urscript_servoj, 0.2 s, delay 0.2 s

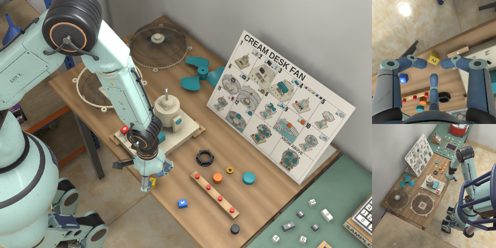R joints 44 36 125 22 14 -99, 254 -278 40, 0 0 -100, 83 56 0, 31, tips 0 -24 132, 20 12 132, -20 12 133. Torso joints 278. Base. Camera -75 -794 1168, 39 43 -81, 74 -67 0
servoj([0.7702, 0.6283, 2.1834, 0.3862, 0.2479, -1.7350])
rq_move(199)
set_thumb([0.000, -0.024, 0.132])
set_index([0.020, 0.012, 0.132])
set_middle([-0.020, 0.012, 0.133])
set_torso([0.278])
set_base([0.000, 0.000, 0.0000])

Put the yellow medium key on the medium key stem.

servoj([0.7688, 0.6870, 2.1685, 0.4627, 0.2077, -1.8111])
